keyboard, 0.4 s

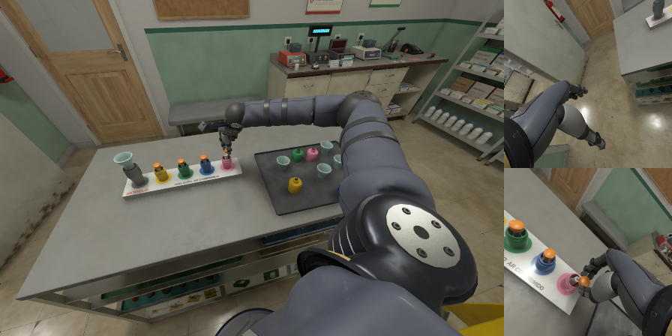R -99 450 565, 0 100 0, -41 0 91, 18, tips 15 27 125, 24 59 126, 6 61 125, -10 41 61, -21 40 55. L -578 284 -183, 0 100 0, 65 0 -76, 96, tips 15 12 123, 21 -106 124, 4 -106 125, -13 -107 122, -28 -104 102. Base. Head -41 45. Camera 579, 0 70 71, 100 0 0

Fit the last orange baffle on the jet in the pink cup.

R> a8 f5 w3 x14
